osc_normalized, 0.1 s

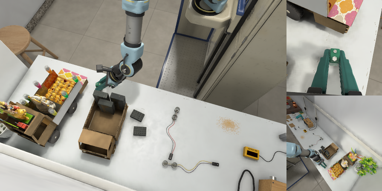R 636 -506 25, 17 -63 -75, -96 -27 1, 17. Camera 965 -191 816, -40 -12 -91, -30 95 1

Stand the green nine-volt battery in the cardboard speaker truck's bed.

[0.000, 0.002, 0.007, 0.000, 0.000, 0.000, 0.70]
